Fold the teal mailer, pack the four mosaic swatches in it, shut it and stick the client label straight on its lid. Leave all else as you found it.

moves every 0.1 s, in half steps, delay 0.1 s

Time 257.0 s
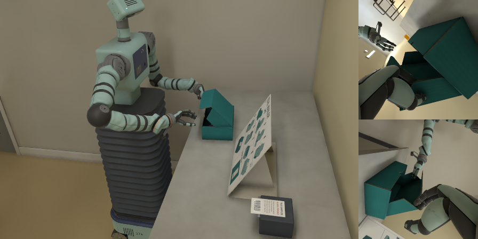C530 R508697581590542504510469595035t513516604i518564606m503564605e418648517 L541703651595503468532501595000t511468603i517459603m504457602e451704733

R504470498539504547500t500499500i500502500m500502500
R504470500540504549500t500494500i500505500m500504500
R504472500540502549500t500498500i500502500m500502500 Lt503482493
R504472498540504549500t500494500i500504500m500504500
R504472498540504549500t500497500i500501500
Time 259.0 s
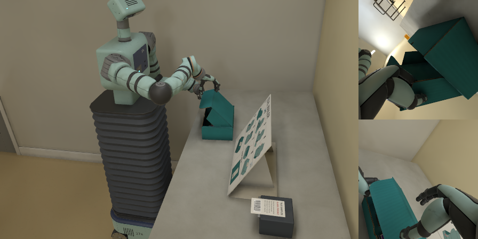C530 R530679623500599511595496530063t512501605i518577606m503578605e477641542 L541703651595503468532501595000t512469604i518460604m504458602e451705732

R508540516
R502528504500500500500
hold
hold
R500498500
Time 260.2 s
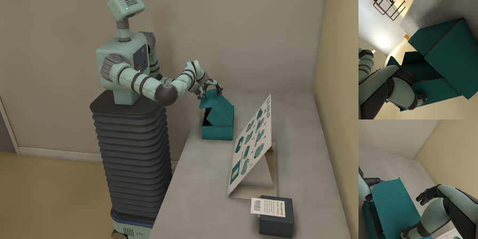C530 R533687629500599511595497530063t512501605i518577606m503578605e481646548 L541703651595503468532501595001t511471604i518458604m504456602e451705733

Lt501504500i500495500m500495501
Lt501506500i500490501m500492502
Lt501504500i500490501m500492502
Rt501499500 Lm500494502
L496496500
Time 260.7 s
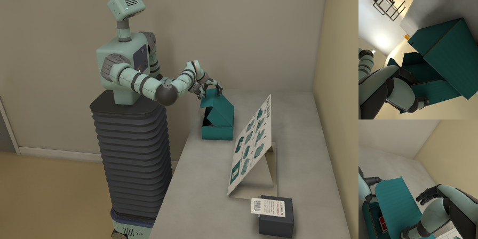C530 R533687629500599511595497530063t512501605i518577606m503578605e481646548 L541703651595503468532500595015t512477604i518449605m504448604e451705733

R496504500501500497500 L475496509t500502500i500496500m500496500
R496510502502500495500 L447496519i500497500
R496508502 L428494536t500502500i500497500m500497500
R496504500501500497500 L424494554t500502500i500498500e440464570
L448496577498500501500t500504500i500497500m500497500e465446593
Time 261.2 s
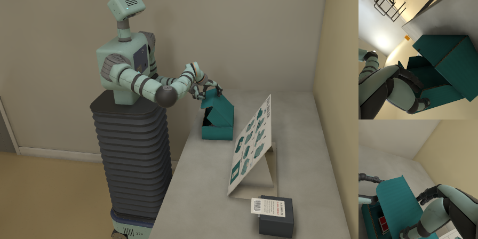C530 R533689629502599512595495530064t513501605i518577606m503578605e480648548 L531703655595504468532500595023t513478604i518443605m504443605e442703738

Ri500500499 L478496595498502505500t500502500m500498500e475444586
Rt500501500 L506490580495504521500t500506500i500494500m500494500e501452565
L524484550490504537500t500502500i500498500m500498500e543452561
Rt499501500 L536484529487506548500t500507500i500494500m500493500e582440565
L538484516486508555500t500502500i500498500m500498500e600430560
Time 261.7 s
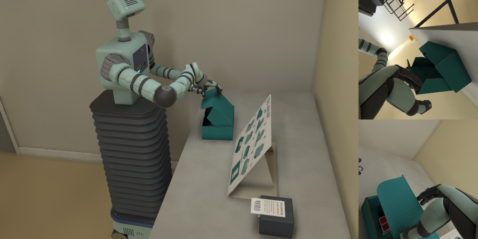C530 R533689629503599512595494530065t513500604i518578605m503578605e480649548 L527702675592518465534510594033t513483604i518438605m504438605e440688760

Rt499501500 L539482513488510558500t500507500i500493500m500494500
Ri500499501 L539482513488510558500t500502500i500499500m500499500
Rt499502500i500500501 L539484513485508558500t500506500i500494500m500494500
R497498499 L541484512485508558500t500501500i500499500m500499500
L545486503491508555500t500506500i500494500m500494500
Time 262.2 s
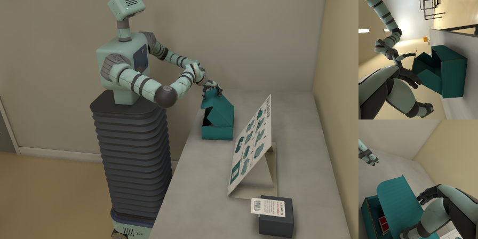C530 R533689629503599512595494530065t513500604i518578605m503578605e480649548 L537699679567557453527540588044t512489604i518432605m504432605e463673770

Ri500499500 L550490492494510548500t500510500i500490500m500490500
L560498464503510535500t500511500i500490500m500489500
Rt500502500 L570506431515512519500e614480437
Ri500499500 L578510413522512511500e621478416
L582514407523514506500i500499500e613482397
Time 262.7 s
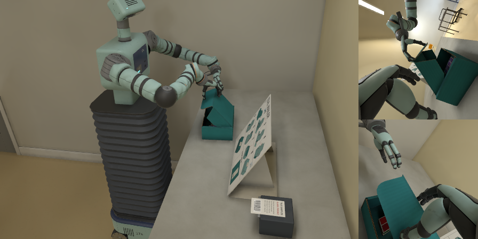C530 R533689629503599512595494530064t512501604i518578605m503578605e480649548 L553700672535578448518549585068t512501604i518421605m504420605e488667760

L576514403522514504500
L568516401522512504500
L541522394517508502500
L508528387509502500500
L486540397505500497500
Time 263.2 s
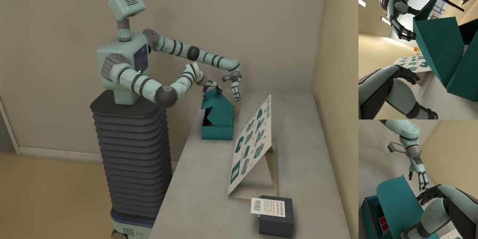C530 R533690629503599512595494530064t513501604i518578605m503578605e480649548 L572706646524588459526535590070t512502604i518420605m504419605e513664728

R496498500499500498500t500501501 L477552413
R496502500 L473550444
R496508500501500497500 L474540477e490520485
Ri500498500 L482524496
R496502502t499498500i500499500
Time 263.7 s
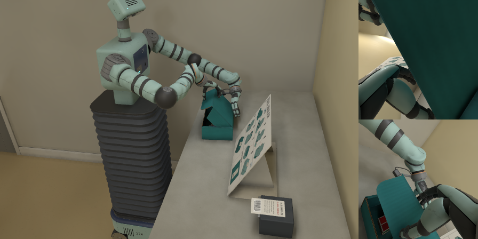C530 R533690629504599512595493529063t513502605i518578605m503578605e479650548 L567718627524589462526532591070t512502604i518420605m504419605e513670713

Rt500502500i500497500m500498500 L496498502
Rt500505500i500495500
Rm500498500
Rt500506500m500498500
Rt500504500m500498500
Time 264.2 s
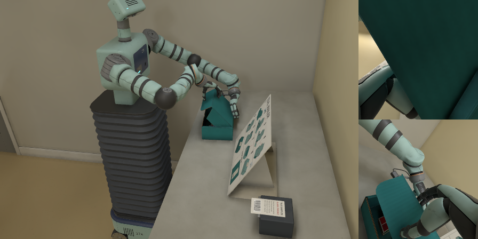C530 R533691629504599512595492529060t513504605i518576605m503576605e479650548 L566719627525589461526532591070t512502604i518420605m504419605e513670713

Rt499502500 L496496500
Rt499500500i500497501
Rt499499500i500498501
Ri500498500
Rt500499500
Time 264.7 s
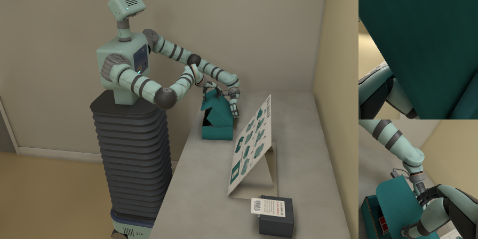C530 R533691629504599512595492529058t513505605i518576606m503574605e479650548 L566719627525589461526532591070t512502604i518420605m504419605e513670713

Rt500499500m500501500
R497504499501500497500i500499500
R499520498502500490500t500498499
R503530496501498484500
R504530498499492478500t499500500
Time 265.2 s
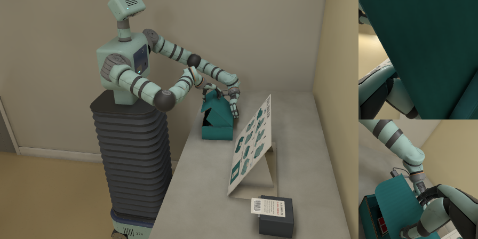C530 R533694629509599513595488529061t514502605i518576605m503575605e478653547 L566719627525589461526532591070t512502604i518420605m504419605e513670713

R501526502495486473500
R498520505488480473500
R498516508485478472500t498501500
R495518507487476471500
R490522507490476472500e480520492
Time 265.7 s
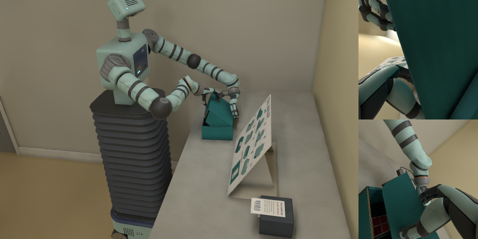C530 R534700630531595508583469546062t515501605i517576605m503575605e474661547 L566719627525589461526532591070t512502604i518420605m504419605e513670713

R489528506494480472500e476530493
R486534503499486473500e465542494
R483538502505490479500 L498498501
R485530501508494485500
R491516500
